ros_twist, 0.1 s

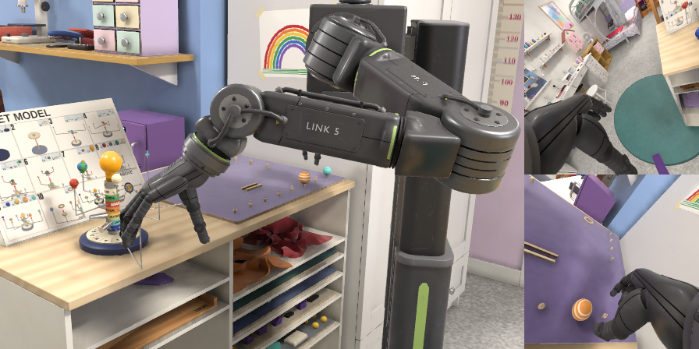R 146 -505 89, 0 0 -100, 56 -83 0, 31, tips 13 9 105, 12 69 105, 5 36 62, -9 33 56, -18 32 50. L 286 471 217, 0 0 -100, -99 -17 0, 81, tips 13 10 103, 18 -89 104, 3 -90 105, -11 -90 102, -24 -88 86. Base. Camera 57 1223 525, 13 -95 -27, -99 -14 2

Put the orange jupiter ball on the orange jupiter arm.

right_twist: {linear: {x: 0.003, y: 0.004, z: -0.021}, angular: {x: 0.00, y: 0.00, z: 0.00}}
right_gripper: {position: 0.031}
right_thumb: {thumb_x: 0.000, thumb_y: 0.000, thumb_z: 0.000}
right_index: {index_x: 0.000, index_y: 0.000, index_z: 0.000}
right_middle: {middle_x: 0.000, middle_y: 0.000, middle_z: 0.000}
right_ring: {ring_x: 0.000, ring_y: 0.000, ring_z: 0.000}
right_little: {little_x: 0.000, little_y: 0.000, little_z: 0.000}
left_twist: {linear: {x: 0.000, y: 0.000, z: 0.000}, angular: {x: 0.00, y: 0.00, z: 0.00}}
left_gripper: {position: 0.081}
left_thumb: {thumb_x: 0.000, thumb_y: 0.000, thumb_z: 0.000}
left_index: {index_x: 0.000, index_y: 0.000, index_z: 0.000}
left_middle: {middle_x: 0.000, middle_y: 0.000, middle_z: 0.000}
left_ring: {ring_x: 0.000, ring_y: 0.000, ring_z: 0.000}
left_little: {little_x: 0.000, little_y: 0.000, little_z: 0.000}
cmd_vel: {linear: {x: 0.000, y: 0.000}, angular: {z: 0.00}}
